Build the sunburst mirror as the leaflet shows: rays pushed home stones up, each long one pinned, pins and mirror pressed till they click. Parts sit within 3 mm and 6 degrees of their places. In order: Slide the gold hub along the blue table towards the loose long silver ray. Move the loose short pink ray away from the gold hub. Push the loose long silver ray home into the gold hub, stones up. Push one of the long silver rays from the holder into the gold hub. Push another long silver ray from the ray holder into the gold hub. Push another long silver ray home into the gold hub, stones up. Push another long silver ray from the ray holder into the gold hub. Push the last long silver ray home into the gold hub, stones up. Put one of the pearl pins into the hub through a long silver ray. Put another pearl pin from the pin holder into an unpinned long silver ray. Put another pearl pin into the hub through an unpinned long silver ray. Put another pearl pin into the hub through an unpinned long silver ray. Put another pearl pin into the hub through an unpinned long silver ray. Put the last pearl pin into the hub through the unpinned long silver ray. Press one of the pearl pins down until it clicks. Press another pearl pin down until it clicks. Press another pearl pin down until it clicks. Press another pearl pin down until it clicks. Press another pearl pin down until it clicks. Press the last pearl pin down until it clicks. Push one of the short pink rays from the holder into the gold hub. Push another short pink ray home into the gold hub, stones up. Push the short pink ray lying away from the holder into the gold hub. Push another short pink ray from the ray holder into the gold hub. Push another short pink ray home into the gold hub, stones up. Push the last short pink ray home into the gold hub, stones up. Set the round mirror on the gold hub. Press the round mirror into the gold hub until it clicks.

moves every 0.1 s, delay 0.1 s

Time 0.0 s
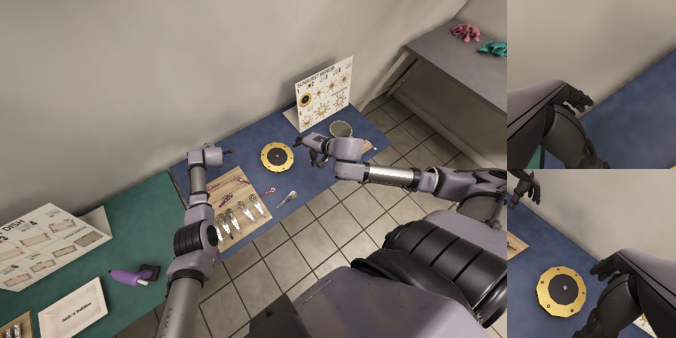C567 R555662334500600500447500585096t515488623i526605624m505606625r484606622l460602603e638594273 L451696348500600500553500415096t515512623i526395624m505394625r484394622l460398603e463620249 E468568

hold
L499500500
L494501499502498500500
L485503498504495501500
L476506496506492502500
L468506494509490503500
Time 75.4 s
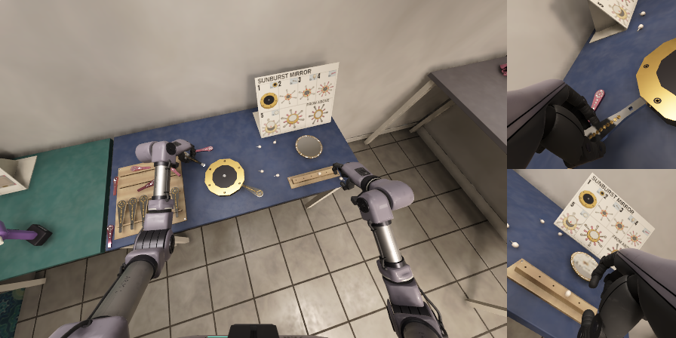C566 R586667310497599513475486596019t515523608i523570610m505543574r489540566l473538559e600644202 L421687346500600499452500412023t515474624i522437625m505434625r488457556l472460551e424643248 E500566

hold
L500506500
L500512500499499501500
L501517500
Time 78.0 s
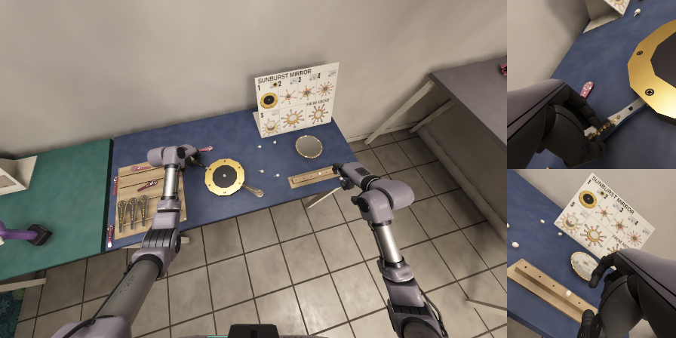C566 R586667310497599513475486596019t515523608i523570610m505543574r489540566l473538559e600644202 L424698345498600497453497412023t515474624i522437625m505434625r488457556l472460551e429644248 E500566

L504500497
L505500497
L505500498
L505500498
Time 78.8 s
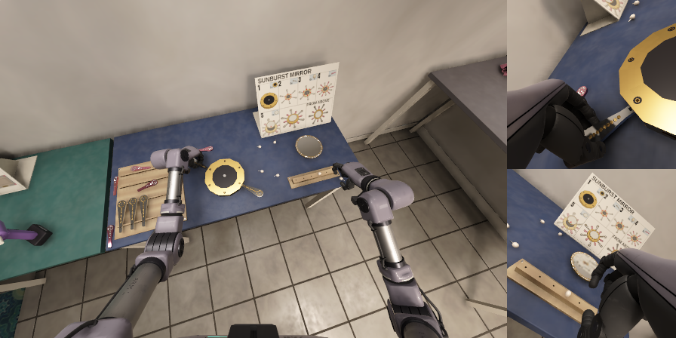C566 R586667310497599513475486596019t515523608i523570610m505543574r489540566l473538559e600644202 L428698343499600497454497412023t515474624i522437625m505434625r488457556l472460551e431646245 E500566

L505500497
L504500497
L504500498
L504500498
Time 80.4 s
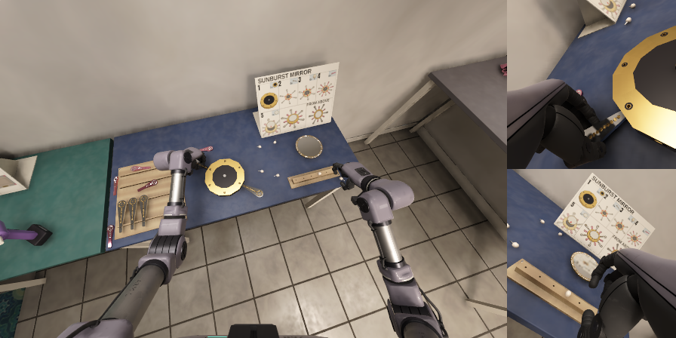C566 R586667310497599513475486596019t515523608i523570610m505543574r489540566l473538559e600644202 L431698342499600497453497412025t515475625i522436626m505433625r488457556l472460551e433647244 E500566

Lt500501500i500499500m500499500
Lt500502500i500498500m500498500
Lt500505500i500495500m500495500r500500501l500500501
Lt500503500i501494500m500496500r500501505l500501504
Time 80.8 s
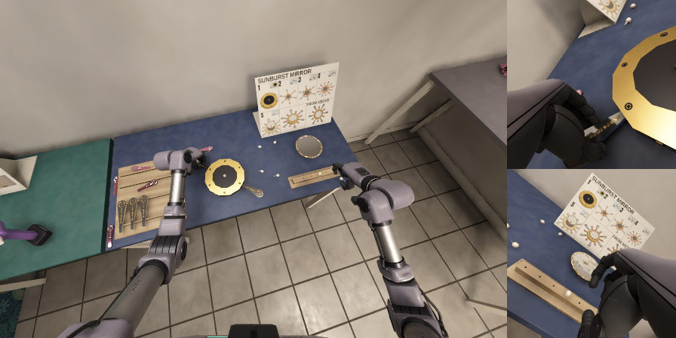C566 R586667310497599513475486596019t515523608i523570610m505543574r489540566l473538559e600644202 L431698342499600497453497412029t515476625i522434626m505431625r488457556l472460551e433647244 E500566

Lt500501500m500498500l501502505
Lr500501505l501502506
L500497500r500501505
L500492500r500501505l500500503
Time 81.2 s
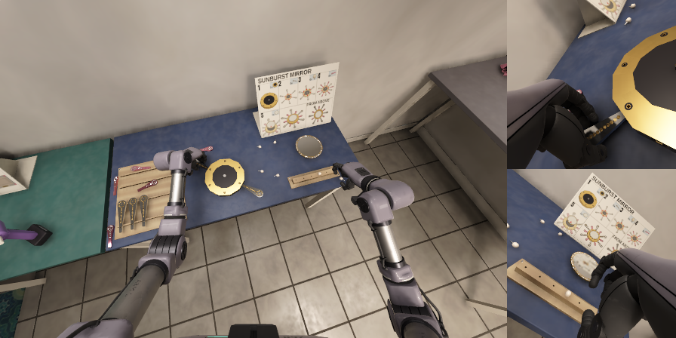C566 R586667310497599513475486596019t515523608i523570610m505543574r489540566l473538559e600644202 L431698342499600497453497412035t515478625i523428626m505428625r488459562l473462557e433647244 E500566

L500484500r500501503
L500476500r500501502l500500501
L500476500
L499482500
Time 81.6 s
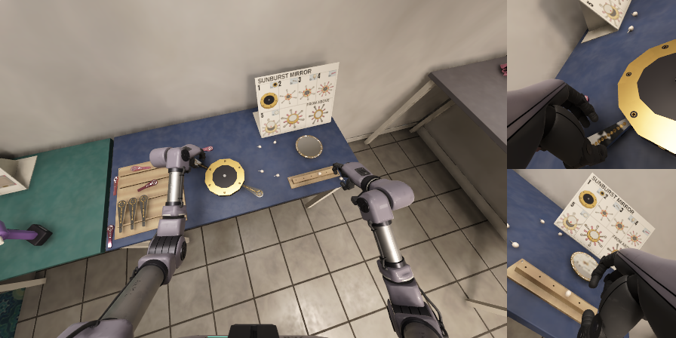C566 R586667310497599513475486596019t515523608i523570610m505543574r489540566l473538559e600644202 L431690342499600497453497412035t515478625i523428626m505428625r489460566l473462559e432647244 E500566

L499490500
L500496500
hold
hold
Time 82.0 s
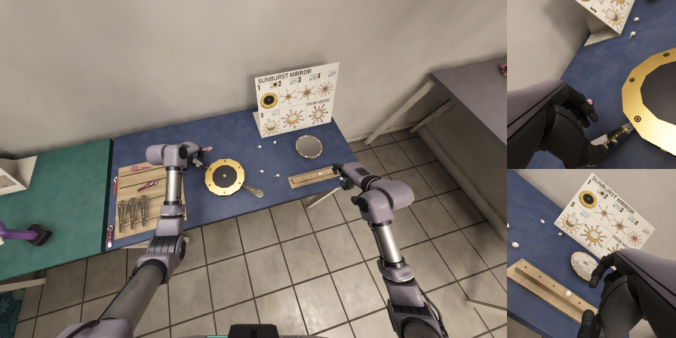C566 R586667310497599513475486596019t515523608i523570610m505543574r489540566l473538559e600644202 L431686342499600497453497412035t515478625i523428626m505428625r489460566l473462559e432647244 E500566

hold
hold
hold
L501500501
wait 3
L496499492500504500500t500501500i500499500m500499500
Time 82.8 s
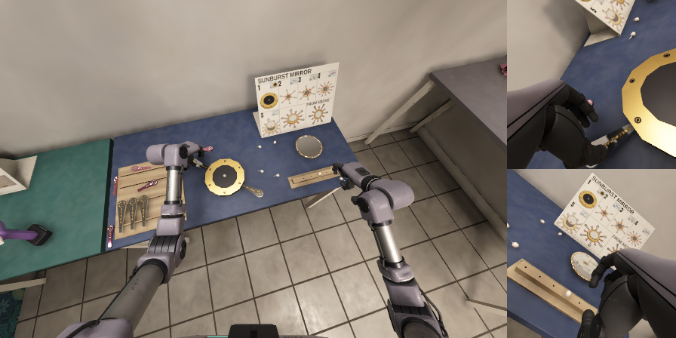C566 R586667310497599513475486596019t515523608i523570610m505543574r489540566l473538559e600644202 L431686342499600497453497412035t515478625i523428626m505428625r489460566l473462559e432647244 E500566

L490498483500510500500m500498500
L481496469501519500500
L475495458501526500500t500501500
L471494449500531499500
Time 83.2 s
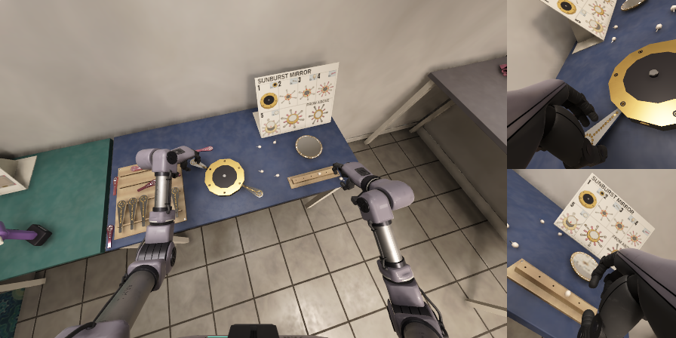C566 R592662314497599513475486596019t515523608i523570610m505543574r489540566l473538559e607638206 L431679336498600499437498423037t515479625i523427626m505426625r489460566l473462559e431643243 E500566

L469493447500533498500
L469493448500532498500
L473494453500529498500
L480495465500522499500
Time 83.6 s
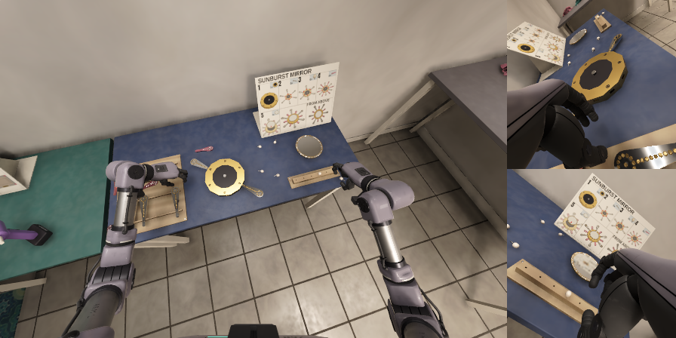C566 R586667310496599513475486596019t515523608i523570610m505543574r489540566l473538559e600643202 L412682310499600500408499460037t515479625i523427626m505426625r489460566l473462559e400644225 E500566

L487497478499514499500
L494499490499507499500
hold
hold
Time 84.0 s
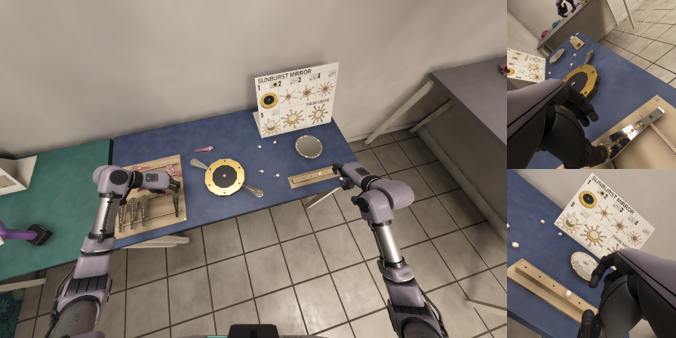C566 R586667310497599513475486596019t515523608i523570610m505543574r489540566l473538559e600644202 L407681302500600501402500478037t515479625i523427626m505426625r489460566l473462559e389638219 E500566

hold
L501505498
L501512495
L502519491499499500500
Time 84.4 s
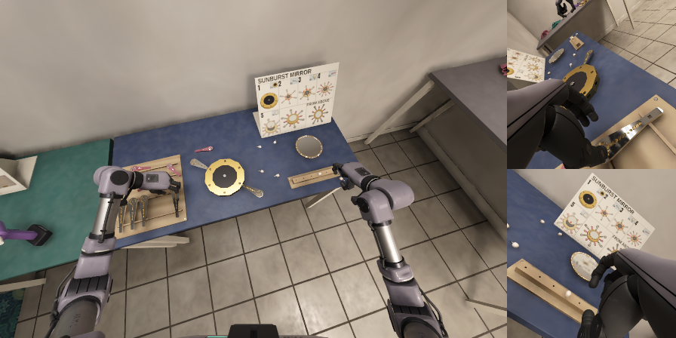C566 R592662314497599513475486596019t515523608i523570610m505543574r489540566l473538559e607638206 L414677304500600500403500478037t515479625i523427626m505426625r489460566l473462559e396633222 E500566

L502523489
L502523492
L501519496
L501516498
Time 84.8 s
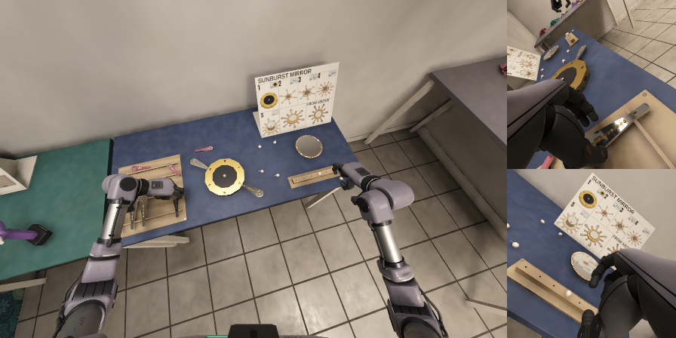C566 R586667310497599513475486596019t515523608i523570610m505543574r489540566l473538559e600644202 L408692297500600499403500477037t515479625i523427626m505426625r489460566l473462559e392641216 E500566

L500512499
L500507500
hold
hold
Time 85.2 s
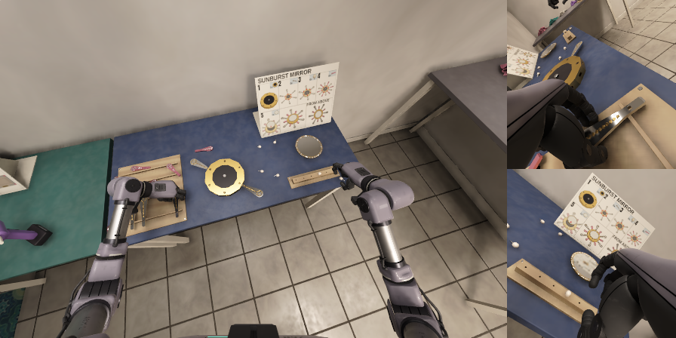C566 R586667310497599513475486596019t515523608i523570610m505543574r489540566l473538559e600644202 L409696297500600499403500477037t515479625i523427626m505426625r489460566l473462559e394642216 E500566

hold
Lt500497500i500504500m500502500
Lt500494500i499507500m500505500
Li499507500m500505500
Lt500495500i499507499m500505500
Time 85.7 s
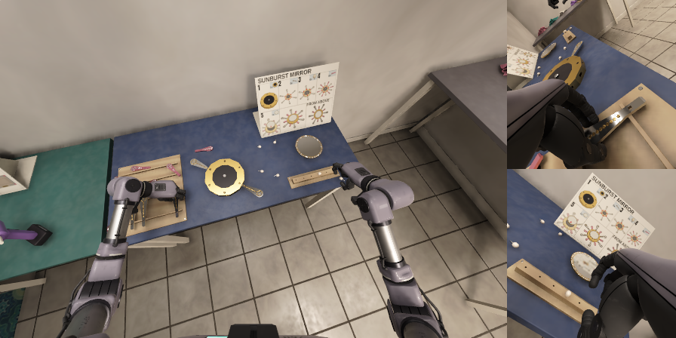C566 R586667310497599513475486596019t515523608i523570610m505543574r489540566l473538559e600644202 L408696297500600500403500477029t515476625i522432626m505430625r489460566l473462559e394642216 E500566

Lt500495500i499507499m500505500
Lt500500499i500502500m500505500
Lt500498500i500501500m500501500
Lt501492498i500503499m500501499r500500499
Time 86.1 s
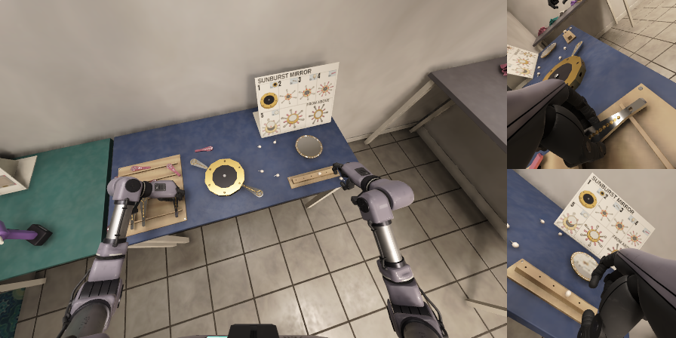C566 R586667310497599513475486596019t515523608i523570610m505543574r489540566l473538559e600644202 L408696297500600500403500477025t515475625i522436626m505434626r489460566l473462559e394642216 E500566

Lt501488497i500505498m500502498r500500497l500500497
Lm500503498
Lt501490498i499506498m500505498r500500497
Lm500505499r500500497l500500498
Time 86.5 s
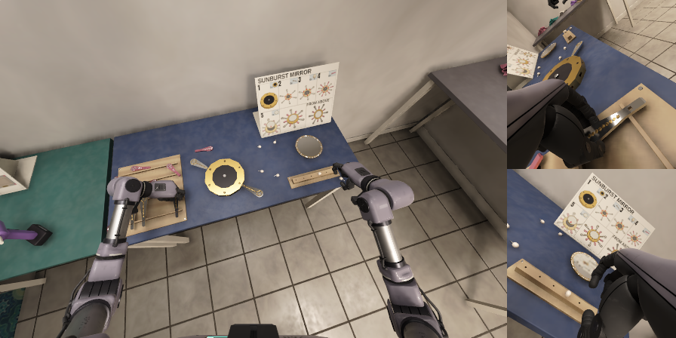C566 R586667310497599513475486596019t515523608i523570610m505543574r489540566l473538559e600644202 L408696297500600500403500477023t515472624i522436625m505433625r489460563l473462557e394642216 E500566

Lt501491498r500500497l500500498
hold
Lr500499497l500499498
L500499500
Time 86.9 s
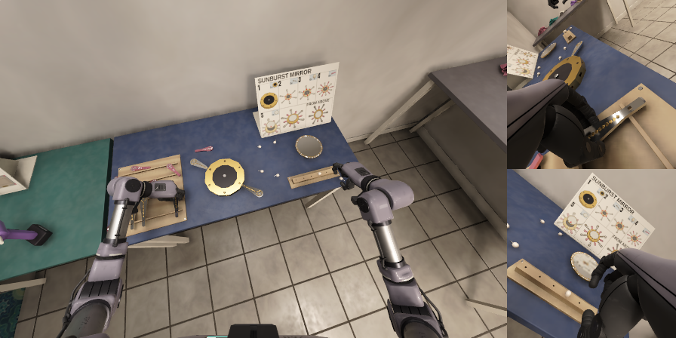C566 R586667310497599513475486596019t515523608i523570610m505543574r489540566l473538559e600644202 L408696297500600500403500477023t515473624i522436625m505434625r489460560l473462554e394642216 E500566

L500493500
L500486500r500499498l500499498
L500480501
L500478503
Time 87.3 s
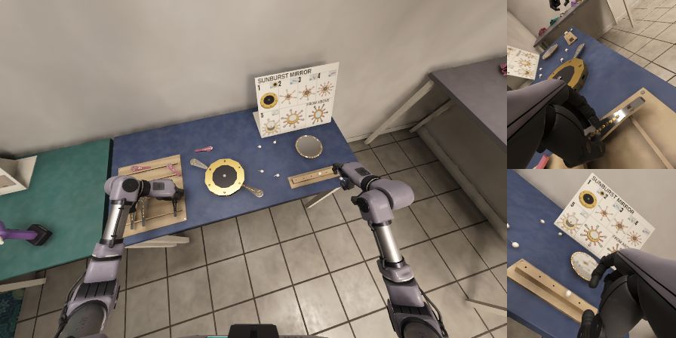C566 R586667310497599513475486596019t515523608i523570610m505543574r489540566l473538559e600644202 L408692297500600500403500477023t515473624i522436625m505434625r488459557l473461552e393641215 E500566

L500484512500499499500r500499499l500499499
L502493525
L504499539500498500500
L505502550500498501500
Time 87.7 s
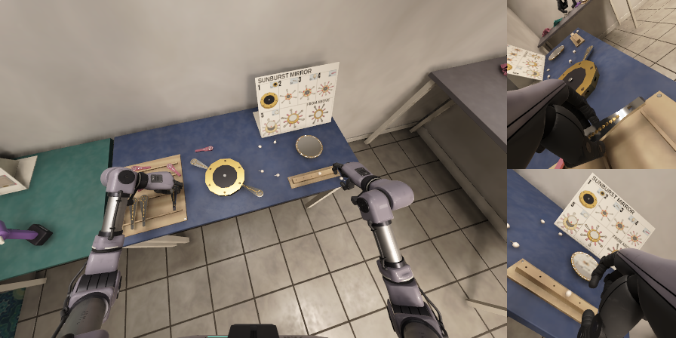C566 R586667310497599513475486596019t515523608i523570610m505543574r489540566l473538559e600644202 L409686305501600500403500476023t515473624i522436625m505434625r488458556l472460551e393640221 E500566

L504503553500498501500
L504502549501498500500
L504501536
L503501522500499501500
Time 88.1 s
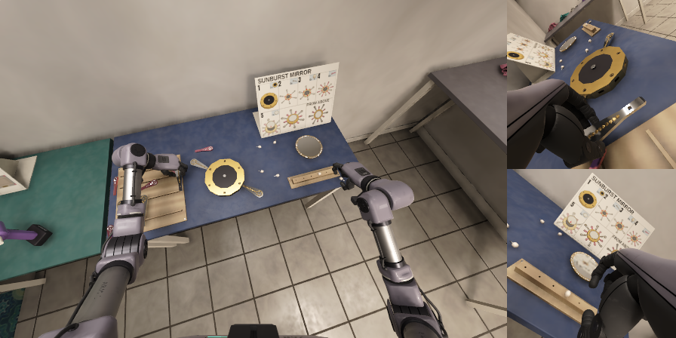C566 R592662314497599513475486596019t515523608i523570610m505543574r489540566l473538559e606638206 L417682330501600500404501473023t515473624i522436625m505434625r488457556l472460551e413634247 E500566

L501501510
hold
hold
hold
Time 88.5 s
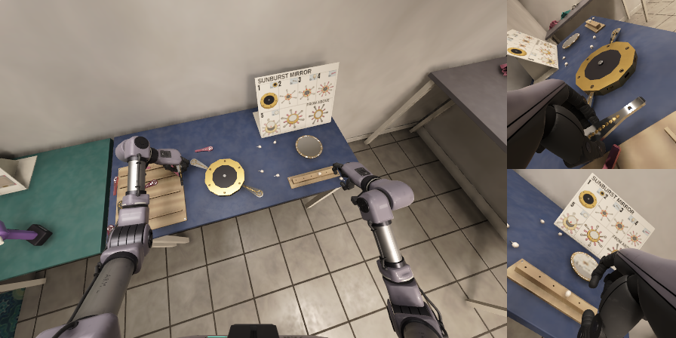C566 R586667310497599513475486596019t515523608i523570610m505543574r489540566l473538559e600644202 L412687330500600499404500473023t515473624i522436625m505434625r488457556l472460551e410636251 E500566

B501500499
B507498490
B519493473
L502499502501500500500 B531488456
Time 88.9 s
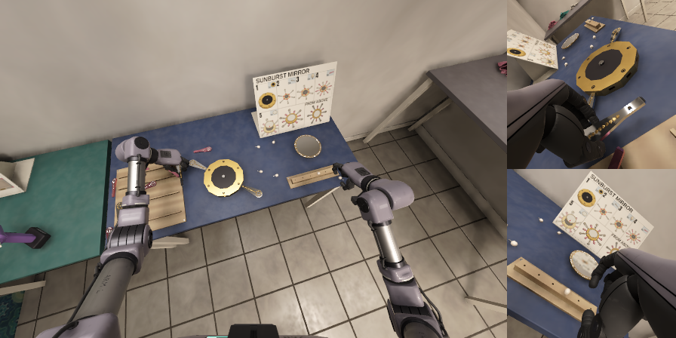C566 R589662314497599513476487596019t515523608i523570610m505543574r489540566l473538559e603638207 L415682335500600499404500473023t515473624i522436625m505434625r488457556l472460551e412631254 E500566

B538485445
L501500501 B540484441
B538485444
B531488455
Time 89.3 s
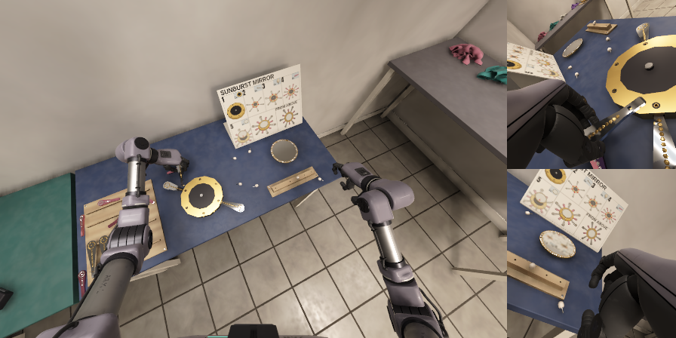C566 R588667314497599513477486596019t515523608i523570610m505543574r489540566l473538559e600643206 L414687337500600500403500474023t515473624i522436625m505434625r488457556l472460551e409636253 E500566

B519493473
hold
hold
hold
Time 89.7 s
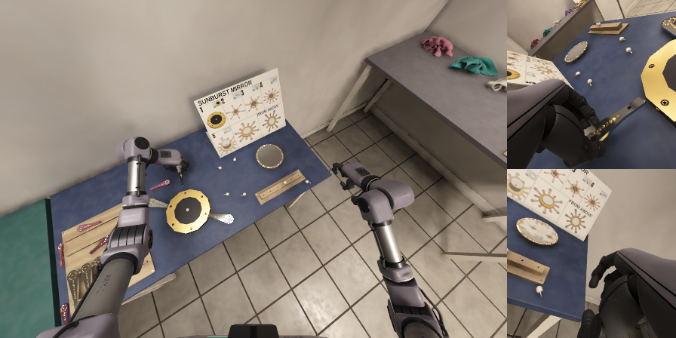C567 R586663308497599513476486596019t515523608i523570610m505543574r489540566l473538559e600640200 L412684329500600500404500473023t515473624i522436625m505434625r488457556l472460551e410633249 E500566

hold
hold
hold
L500506499
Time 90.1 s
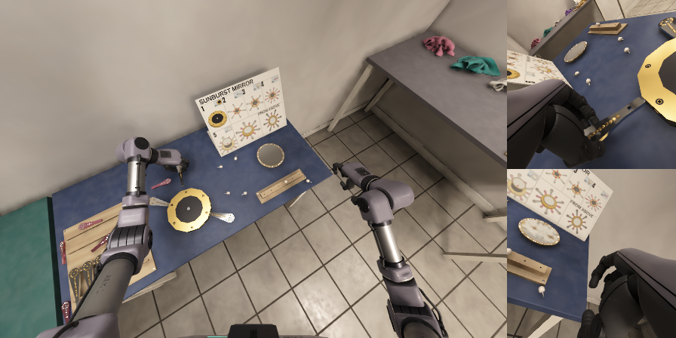C566 R588666313497599513475486596019t515523608i523570610m505543574r489540566l473538559e603642205 L414686332500600500404500472023t515473624i522436625m505434625r488457556l472460551e413635251 E500566

L500512499500499501500
L500517499
L500520499500499501500
L500517499
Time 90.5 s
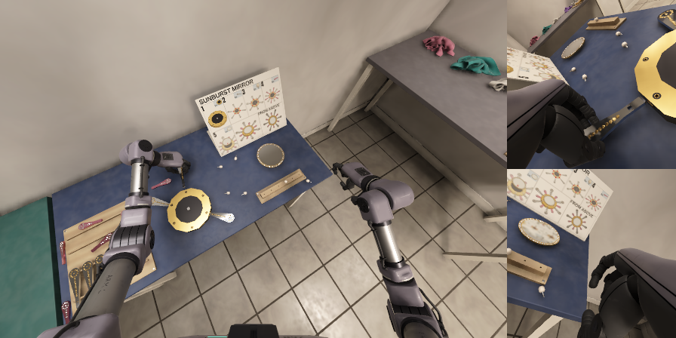C566 R588666313497599513475486596019t515523608i523570610m505543574r489540566l473538559e603642205 L414692331499600500404499471023t515473624i522436625m505434625r488457556l472460551e414636251 E500566

L500513499
L500507500500500501500
hold
hold
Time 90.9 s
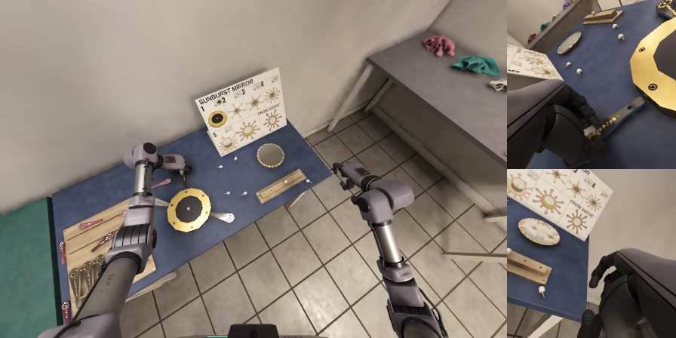C566 R588666313497599513475486596019t515523608i523570610m505543574r489540566l473538559e603642205 L414697331498600500405498470023t515473624i522436625m505434625r488457556l472460551e415636252 E500566

hold
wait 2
L501501498
L502501497
L501501498500500499500
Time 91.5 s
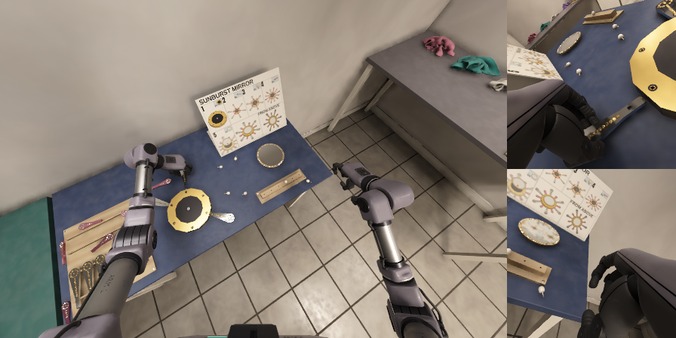C566 R588666313497599513475486596019t515523608i523570610m505543574r489540566l473538559e603642205 L414697331498600500405498470023t515473624i522436625m505434625r488457556l472460551e416636252 E500566

hold
hold
hold
hold
hold
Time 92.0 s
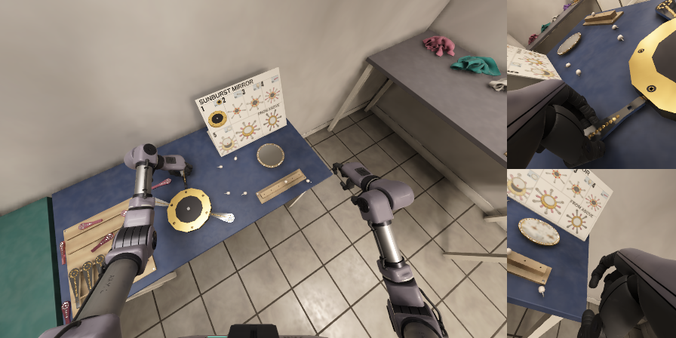C566 R588666313497599513475486596019t515523608i523570610m505543574r489540566l473538559e603642205 L414697330499600500405499470023t515473624i522436625m505434625r488457556l472460551e415637251 E500566

hold
L500499499
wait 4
L500500499
L501500498
L501501498
